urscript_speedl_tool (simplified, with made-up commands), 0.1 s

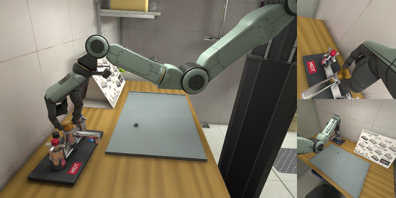R -248 328 512, 0 100 0, -83 0 -56, 14, tips 13 33 149, 27 78 150, 8 54 83, -13 50 74. Base. Camera 456, 2 41 91, 100 -5 0

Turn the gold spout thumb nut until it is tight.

speedl(in_tool([0.000, 0.000, 0.000, 0.00, 0.00, 0.00]), a=5)
rq_move(253)
set_thumb([0.000, 0.000, 0.000])
set_index([-0.012, 0.001, 0.000])
set_middle([0.000, 0.000, 0.000])
set_ring([0.000, 0.000, 0.000])
set_base([0.000, 0.000, 0.00])
